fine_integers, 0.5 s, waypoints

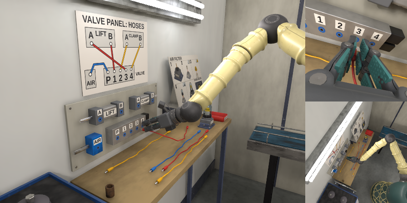R 878 -228 137, 90 -3 -43, -4 -100 -1, 10. Camera 382 558 485, 50 -83 -24, -86 -51 0
87790,-22758,13734,26514,-641,16672,1028

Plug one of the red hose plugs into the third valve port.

88150,-22406,13522,26364,-802,16799,15
